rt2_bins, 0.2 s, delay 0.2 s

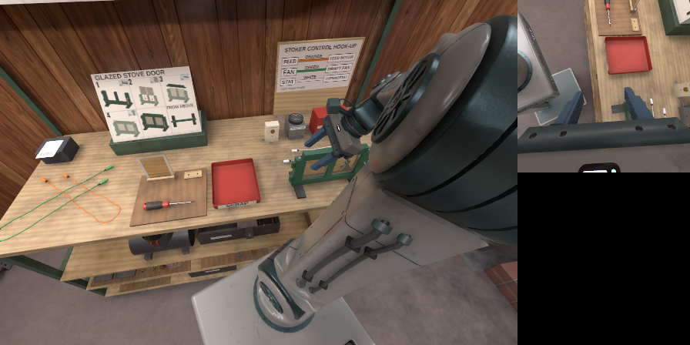R 282 -208 367, 34 43 -84, 91 -36 19, 64. Base. Head -28 50. Camera -9 114 777, 57 -30 -77, -47 -88 0

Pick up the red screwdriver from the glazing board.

0 158 148 123 105 145 183 106 128 128 128 128 128
